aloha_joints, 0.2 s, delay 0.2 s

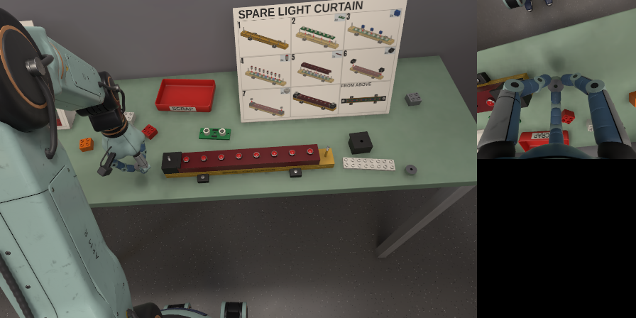R joints -13 18 116 -2 39 -32, 390 98 49, -4 0 -100, 68 73 -2, 20, tips 0 -19 146, 15 8 146, -16 8 145. Torso joints 253. Base. Camera -29 -196 722, 53 5 -85, -3 -100 -7
[-0.230, 0.314, 2.028, -0.041, 0.680, -0.560, 0.14, 0.000, -0.019, 0.146, 0.015, 0.008, 0.146, -0.016, 0.008, 0.145, 0.253, 0.000, 0.000, 0.000]

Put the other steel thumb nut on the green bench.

[-0.229, 0.341, 2.039, -0.042, 0.640, -0.562, 0.04, 0.000, -0.006, 0.140, 0.003, -0.002, 0.139, -0.005, -0.001, 0.139, 0.253, 0.000, 0.000, 0.000]
